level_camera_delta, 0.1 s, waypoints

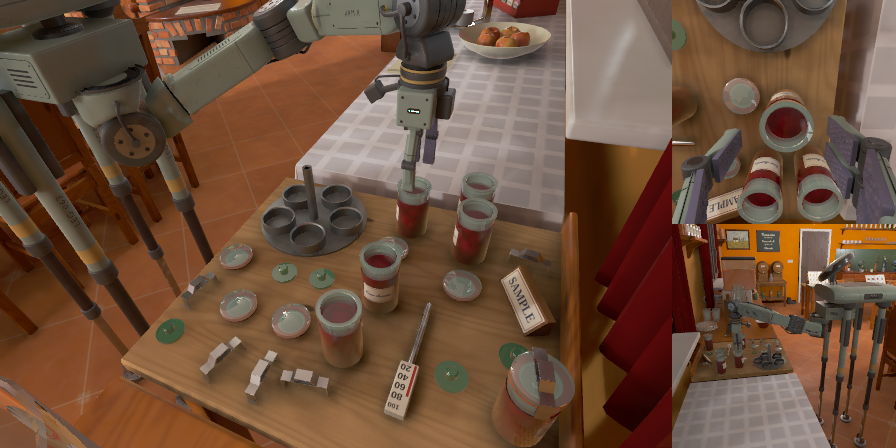R 108 361 548, 0 100 0, 39 0 92, 78. Base. Camera 504, -5 66 75, 100 7 0

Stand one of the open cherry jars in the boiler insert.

R500508500500501500500 B499500500
